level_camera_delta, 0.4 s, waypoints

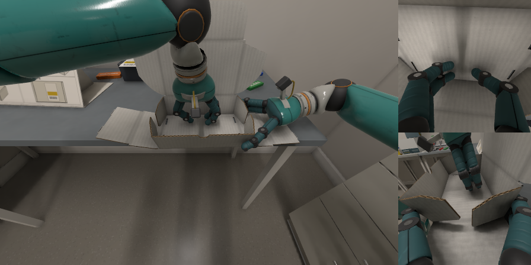R 98 232 274, -95 31 -4, -2 5 100, 126, tips 0 -88 138, 12 85 141, -12 88 140. L -4 239 297, 7 96 27, -100 8 -1, 31, tips 0 21 143, 12 -27 145, -12 -26 146. Base. Head 0 45. Camera 1019, 0 70 71, 100 0 0

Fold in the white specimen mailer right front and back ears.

R499501501500500500500t500509506i500496503m500500500 L495515498499500502505t500505503i500501501m500500500 B500500500
